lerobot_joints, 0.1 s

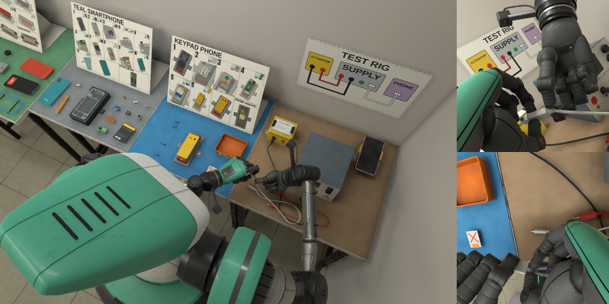R joints 8 34 -12 110 69 -95 77, 356 -123 931, -44 82 -37, 46 -15 -87, 0, tips 17 34 107, 19 55 108, 7 44 63, -10 42 56, -22 42 51. L joints 34 34 -81 115 -41 -37 84, 384 -109 933, 48 -48 -73, -57 47 -68, 0, tips 18 -36 107, 20 -54 108, 6 -45 63, -10 -43 56, -22 -42 51. Torso joints 343. Base. Camera -40 -230 1988, 40 20 -89, 38 -92 -4
{"right_j1.pos": 8.3, "right_j2.pos": 33.6, "right_j3.pos": -12.0, "right_j4.pos": 110.1, "right_j5.pos": 69.2, "right_j6.pos": -95.3, "right_j7.pos": 77.0, "right_grip.pos": 0, "right_thumb_x.pos": 17.4, "right_thumb_y.pos": 34.4, "right_thumb_z.pos": 107.2, "right_index_x.pos": 18.7, "right_index_y.pos": 54.5, "right_index_z.pos": 108.1, "right_middle_x.pos": 6.6, "right_middle_y.pos": 44.3, "right_middle_z.pos": 63.3, "right_ring_x.pos": -10.1, "right_ring_y.pos": 41.6, "right_ring_z.pos": 56.5, "right_little_x.pos": -21.9, "right_little_y.pos": 41.8, "right_little_z.pos": 51.1, "left_j1.pos": 33.7, "left_j2.pos": 34.1, "left_j3.pos": -81.3, "left_j4.pos": 114.9, "left_j5.pos": -41.2, "left_j6.pos": -36.5, "left_j7.pos": 84.5, "left_grip.pos": 0, "left_thumb_x.pos": 18.4, "left_thumb_y.pos": -35.9, "left_thumb_z.pos": 106.6, "left_index_x.pos": 20.2, "left_index_y.pos": -54.3, "left_index_z.pos": 108.1, "left_middle_x.pos": 6.4, "left_middle_y.pos": -45.2, "left_middle_z.pos": 62.9, "left_ring_x.pos": -10.1, "left_ring_y.pos": -43.3, "left_ring_z.pos": 55.5, "left_little_x.pos": -21.9, "left_little_y.pos": -41.5, "left_little_z.pos": 50.6, "t1.pos": 342.9, "forward.pos": 0.0, "left.pos": 0.0, "turn_left.pos": 0.0}

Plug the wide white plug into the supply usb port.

{"right_j1.pos": 8.3, "right_j2.pos": 33.6, "right_j3.pos": -12.0, "right_j4.pos": 110.1, "right_j5.pos": 69.2, "right_j6.pos": -95.3, "right_j7.pos": 77.1, "right_grip.pos": 0, "right_thumb_x.pos": 18.4, "right_thumb_y.pos": 42.0, "right_thumb_z.pos": 103.4, "right_index_x.pos": 20.6, "right_index_y.pos": 49.0, "right_index_z.pos": 104.9, "right_middle_x.pos": 6.6, "right_middle_y.pos": 44.8, "right_middle_z.pos": 63.0, "right_ring_x.pos": -10.6, "right_ring_y.pos": 42.1, "right_ring_z.pos": 56.1, "right_little_x.pos": -21.7, "right_little_y.pos": 42.1, "right_little_z.pos": 50.7, "left_j1.pos": 33.8, "left_j2.pos": 34.2, "left_j3.pos": -81.3, "left_j4.pos": 115.1, "left_j5.pos": -41.0, "left_j6.pos": -36.5, "left_j7.pos": 84.4, "left_grip.pos": 0, "left_thumb_x.pos": 18.4, "left_thumb_y.pos": -34.4, "left_thumb_z.pos": 106.5, "left_index_x.pos": 21.0, "left_index_y.pos": -55.9, "left_index_z.pos": 108.1, "left_middle_x.pos": 6.3, "left_middle_y.pos": -44.5, "left_middle_z.pos": 63.6, "left_ring_x.pos": -10.2, "left_ring_y.pos": -43.6, "left_ring_z.pos": 55.3, "left_little_x.pos": -21.2, "left_little_y.pos": -40.8, "left_little_z.pos": 51.2, "t1.pos": 342.9, "forward.pos": 0.3, "left.pos": -0.1, "turn_left.pos": 0.0}
